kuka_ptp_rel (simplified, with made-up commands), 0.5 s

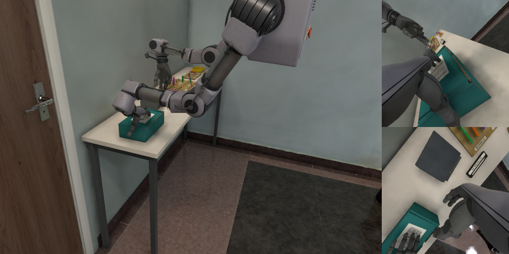R joints 45 -2 52 12 -108 85, 590 -185 161, -22 75 -62, -1 -64 -77, 70, tips 15 4 125, 24 89 126, 5 89 126, -11 40 66, -27 37 59. L joints 24 -8 67 38 -76 -89, 550 61 46, 19 -15 -97, -11 98 -17, 96, tips 15 38 107, 29 -134 103, 5 -134 105, -19 -133 102, -45 -125 82. Torso joints 547. Base. Camera -132 966 624, 37 -81 -45, -90 -43 5

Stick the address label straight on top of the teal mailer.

R: PTP_REL {A1 -0.03, A2 0.06, A3 0.05, A4 0.02, A5 -0.04, A6 -0.03}
R: GRIP(69.6)
L: PTP_REL {A1 6.88, A2 1.27, A3 -11.07, A4 2.54, A5 -4.80, A6 5.95}
L: SET_thumb({thumb_x 0.0, thumb_y 0.8, thumb_z -1.2})
L: SET_index({index_x -0.4, index_y 1.3, index_z 1.3})
